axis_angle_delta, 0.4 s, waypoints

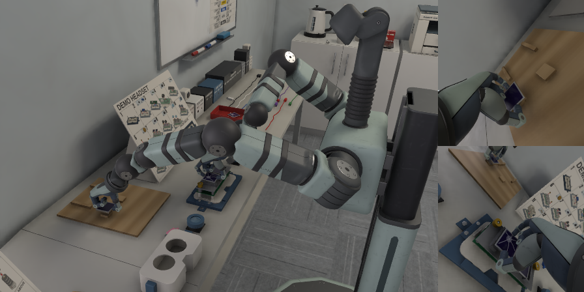R 452 73 63, -4 0 -100, 100 1 -4, 25, tips 13 14 91, 14 65 91, 5 37 56, -9 34 51. L 690 302 27, 0 -1 -100, -100 -5 0, 25, tips 13 -14 90, 14 -66 91, 6 -36 56, -8 -34 50. Base. Camera 46 1076 752, 31 -83 -47, -93 -37 3

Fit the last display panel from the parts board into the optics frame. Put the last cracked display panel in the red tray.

right position: 0.0 0.1 2.6; gripper: 1.0; thumb: 0.0 0.4 -0.1; index: 0.1 -0.5 -0.1; middle: 0.0 0.1 -0.3; ring: 0.0 0.1 -0.3
left position: 0.0 0.0 2.5; gripper: 1.0; thumb: 0.0 -0.3 0.0; index: 0.1 0.5 -0.1; middle: 0.0 -0.1 -0.3; ring: 0.0 -0.1 -0.2
base: 0.0 0.0 0.0
